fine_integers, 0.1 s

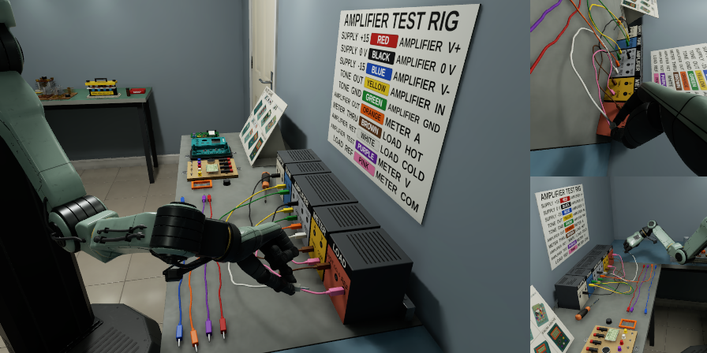R 754 103 118, 67 18 -73, -22 98 3, 0, tips 18 43 148, 22 68 150, 8 54 75, -14 52 67. Base. Camera 944 -334 576, -44 78 -44, 87 49 1
75439,10308,11779,-2477,23747,1453,0,1777,4298,14834,2249,6760,15046,844,5388,7528,-1359,5214,6744,0,0,0

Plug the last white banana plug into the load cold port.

75706,12164,11816,-4404,23414,2155,55,2123,6145,14238,2518,4861,14321,841,5365,7608,-1357,5158,6736,16,0,6
